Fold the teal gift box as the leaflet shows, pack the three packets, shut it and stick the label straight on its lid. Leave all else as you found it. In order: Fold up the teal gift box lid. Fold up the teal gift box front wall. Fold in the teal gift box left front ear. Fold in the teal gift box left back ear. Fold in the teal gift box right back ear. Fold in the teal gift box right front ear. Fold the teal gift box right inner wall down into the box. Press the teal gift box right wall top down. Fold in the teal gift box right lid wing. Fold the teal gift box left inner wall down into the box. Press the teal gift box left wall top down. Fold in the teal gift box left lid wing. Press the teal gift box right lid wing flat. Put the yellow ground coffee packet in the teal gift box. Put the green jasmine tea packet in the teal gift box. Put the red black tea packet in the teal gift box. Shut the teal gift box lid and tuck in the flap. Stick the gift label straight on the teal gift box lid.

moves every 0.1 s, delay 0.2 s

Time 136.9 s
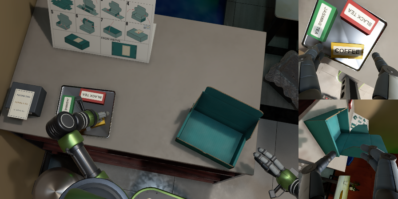C573 R600807292433525570478403513060t500461645i512538646m488538647e569780197 L445825331493596526596500527121t500570645i512432646m488432646e480781241

L501499499
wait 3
L499507499500499500500
L499514499500497500500
L499521498
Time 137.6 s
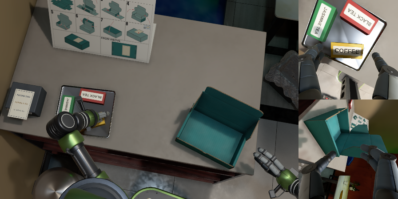C573 R600807292433525570478403513060t500461645i512538646m488538647e569780197 L445825331492596526596500526121t500570645i512432646m488432646e480781240

L499522499
L500519499
L500515499
L500510499
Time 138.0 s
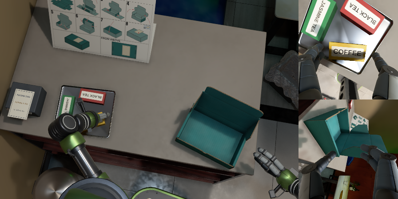C573 R600807292433525570478403513060t500461645i512538646m488538647e569780197 L445830331492596526596500529121t500570645i512432646m488432646e480781240

L500506499
hold
hold
hold
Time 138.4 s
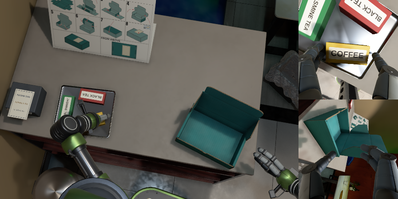C573 R600807292433525570478403513060t500461645i512538646m488538647e569780197 L445835331492596526596500529121t500570645i512432646m488432646e481781240

Lt500491500i500509500m500509500
Lt500487500i500512500m500512500
Lt500488500i500512500m500512500
Lt500498500i500501500m500501500
Lt500495501i500503501m500503501
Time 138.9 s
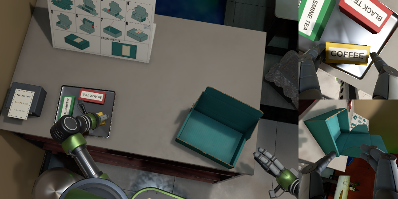C573 R600807292433525570478403513060t500461645i512538646m488538647e569780197 L445835331492596526596500529103t500561645i512441647m488440647e481781240

Lt500491502i500506502m500506502
Li500507501m500507501
Lt500491501i500508501m500508501
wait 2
L500495499
L501491499
L508487499500502500500
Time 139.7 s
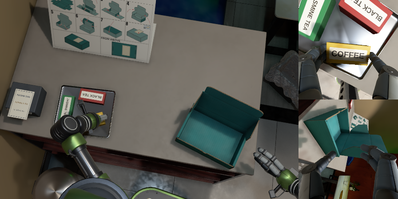C573 R600807292433525570478403513060t500461645i512538646m488538647e569780197 L445835331492596526596500529100t500558646i512442647m488442647e481781240

L517485498500504500500
L534483497499509500500
L549481496498513499500
L562479495497516499500
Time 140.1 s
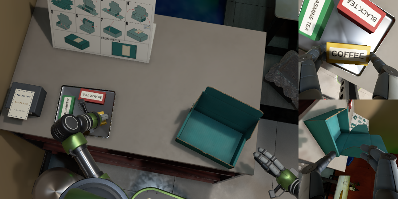C573 R600807292433525570478403513060t500461645i512538646m488538647e569780197 L447832331492596526596500527100t500558646i512442647m488442647e481781239

L568479493497517499500
L571478492498518499500
L572479490499518499500
L572479488501517499500
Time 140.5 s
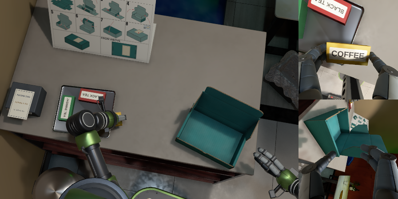C573 R600807292433525570478403513060t500461645i512538646m488538647e569780197 L466825330496597524599501511099t500558646i512442647m488442647e481781234

L572479487501516499500
L572480486502515498500
L572481485502515497500
L573483485502514497500
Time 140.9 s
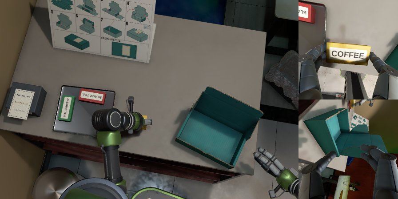C573 R600807292433525570478403513060t500461645i512538646m488538647e569780197 L491818327501597524600501491099t500558646i512442647m488442647e478780230

L573485484502514497500
L574489485502513498500
L574493485501512498500
L575497486501511498500
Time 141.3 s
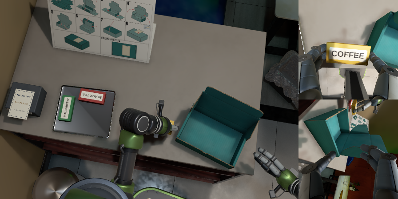C573 R600807292433525570478403513060t500461645i512538646m488538647e569780197 L518812322507596526596500473099t500558646i512442647m488442647e473781233

L575500488500510499500
L575503491500509499500
L573505495500509500500
L562505498500507500500
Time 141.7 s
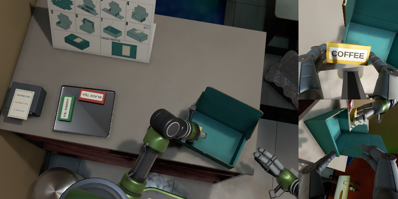C573 R600807292433525570478403513060t500461645i512538646m488538647e569780197 L543811318511596526592500461099t500558646i512442647m488442647e476781243

L546503501500505500500
L526502501
L511500500
hold
